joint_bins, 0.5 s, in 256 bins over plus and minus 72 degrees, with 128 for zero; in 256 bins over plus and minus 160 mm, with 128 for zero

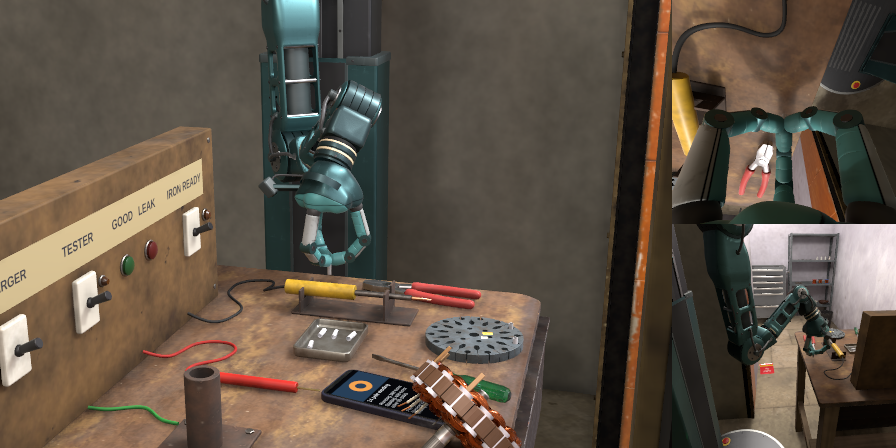R joints -40 -2 126 -34 -99 -135, 345 146 29, 0 0 -100, -95 30 0, 1, tips 0 -8 136, 8 4 136, -8 4 136. Torso joints 608. Camera 1636 536 494, -92 -27 -28, -28 96 0

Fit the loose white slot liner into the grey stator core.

127 129 138 134 135 121 1 128 128 128 128 128 128 128 128 128 128
